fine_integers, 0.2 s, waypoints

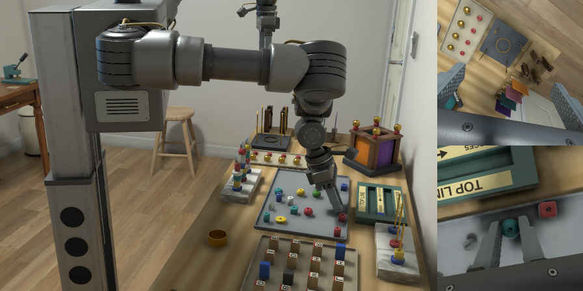R 569 -131 23, 38 -14 -91, -34 -94 0, 23. L 447 380 333, 0 0 -100, 0 100 0, 110. Camera 200 -1146 592, 6 93 -36, 100 -6 0
56854,-13068,2338,29610,-5116,6254,2287,44726,38018,33337,16,31414,-4,11000

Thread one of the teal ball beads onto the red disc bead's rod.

57215,-13978,5221,29619,-5122,6266,1787,44721,37989,33351,16,31411,-1,11000
